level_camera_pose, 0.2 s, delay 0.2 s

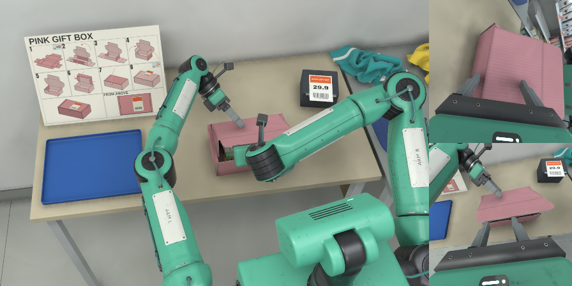R 81 1074 754, -10 71 70, 99 -1 15, 50. L 57 1181 931, 64 63 -43, 12 -64 -76, 91. Base. Camera 1286, -1 81 58, 100 1 0
R520769438490571570599499515050 L514795483564563457512436424091 B500500500

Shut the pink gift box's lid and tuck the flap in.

R519765441489571570599499515050 L514796483564564457512436424091
